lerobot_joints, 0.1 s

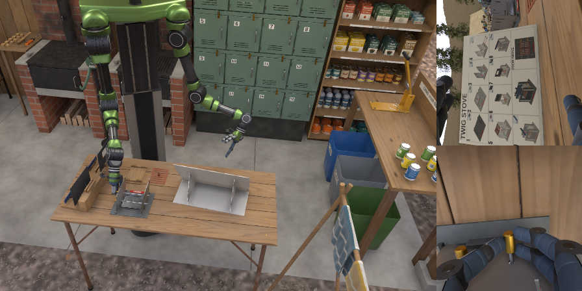R joints 3 -3 80 -20 -41 -146, 491 -265 56, 0 2 -100, -90 43 0, 8, tips 0 -12 145, 12 13 146, -12 13 146. L joints 59 11 64 32 -92 -119, 413 420 159, 53 -81 -24, -14 20 -97, 126, tips 0 75 145, 12 -74 147, -12 -74 147. Torso joints 827. Base. Camera 1963 -233 1565, -72 28 -64, 33 94 4
{"right_j1.pos": 3.0, "right_j2.pos": -2.8, "right_j3.pos": 80.0, "right_j4.pos": -20.4, "right_j5.pos": -41.1, "right_j6.pos": -146.3, "right_grip.pos": 6, "right_thumb_x.pos": 0.0, "right_thumb_y.pos": -11.8, "right_thumb_z.pos": 144.6, "right_index_x.pos": 11.5, "right_index_y.pos": 12.8, "right_index_z.pos": 145.6, "right_middle_x.pos": -11.5, "right_middle_y.pos": 12.9, "right_middle_z.pos": 146.0, "left_j1.pos": 58.6, "left_j2.pos": 10.9, "left_j3.pos": 64.1, "left_j4.pos": 31.9, "left_j5.pos": -92.2, "left_j6.pos": -119.3, "left_grip.pos": 100, "left_thumb_x.pos": 0.0, "left_thumb_y.pos": 75.2, "left_thumb_z.pos": 145.4, "left_index_x.pos": 11.5, "left_index_y.pos": -74.1, "left_index_z.pos": 146.5, "left_middle_x.pos": -11.5, "left_middle_y.pos": -74.1, "left_middle_z.pos": 146.5, "t1.pos": 826.6, "forward.pos": 0.0, "left.pos": 0.0, "turn_left.pos": 0.0}

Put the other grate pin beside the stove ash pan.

{"right_j1.pos": 2.6, "right_j2.pos": -2.6, "right_j3.pos": 79.9, "right_j4.pos": -20.7, "right_j5.pos": -41.3, "right_j6.pos": -145.7, "right_grip.pos": 0, "right_thumb_x.pos": 0.0, "right_thumb_y.pos": 7.8, "right_thumb_z.pos": 135.2, "right_index_x.pos": 11.5, "right_index_y.pos": -6.5, "right_index_z.pos": 136.6, "right_middle_x.pos": -11.5, "right_middle_y.pos": -8.6, "right_middle_z.pos": 135.3, "left_j1.pos": 58.6, "left_j2.pos": 10.9, "left_j3.pos": 64.1, "left_j4.pos": 31.9, "left_j5.pos": -92.2, "left_j6.pos": -119.3, "left_grip.pos": 100, "left_thumb_x.pos": 0.0, "left_thumb_y.pos": 75.2, "left_thumb_z.pos": 145.4, "left_index_x.pos": 11.5, "left_index_y.pos": -74.1, "left_index_z.pos": 146.5, "left_middle_x.pos": -11.5, "left_middle_y.pos": -74.1, "left_middle_z.pos": 146.5, "t1.pos": 826.7, "forward.pos": -0.1, "left.pos": 0.0, "turn_left.pos": 0.0}
